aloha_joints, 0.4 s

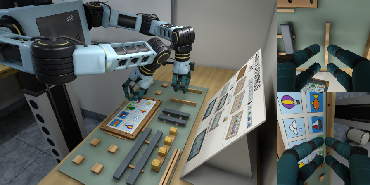R joints 85 6 -98 73 -64 93 66, 371 33 115, -53 0 -85, -85 1 53, 0, tips 19 -7 131, 19 9 131, -19 9 131, -19 -7 131. L joints 69 38 -73 86 73 -92 -45, 527 185 92, 0 0 -100, 0 100 0, 11, tips 19 14 131, 19 -14 131, -19 -13 131, -19 13 131. Torso joints 699. Base. Camera 720 -497 492, -44 74 -50, 88 47 -9
[1.200, 0.660, -1.275, 1.501, 1.273, -1.605, -0.782, 0.10, 0.019, 0.014, 0.131, 0.019, -0.014, 0.131, -0.019, -0.013, 0.131, -0.019, 0.013, 0.131, 1.476, 0.098, -1.710, 1.270, -1.109, 1.618, 1.157, 0.00, 0.019, -0.007, 0.131, 0.019, 0.009, 0.131, -0.019, 0.009, 0.131, -0.019, -0.007, 0.131, 0.699, 0.000, 0.000, 0.000]

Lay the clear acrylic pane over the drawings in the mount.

[1.200, 0.659, -1.275, 1.500, 1.273, -1.605, -0.783, 0.10, 0.019, 0.014, 0.131, 0.019, -0.014, 0.131, -0.019, -0.013, 0.131, -0.019, 0.013, 0.131, 1.480, 0.116, -1.759, 1.342, -1.232, 1.496, 1.189, 0.33, 0.019, -0.026, 0.131, 0.019, 0.027, 0.131, -0.019, 0.028, 0.131, -0.019, -0.027, 0.131, 0.699, 0.000, 0.000, 0.000]
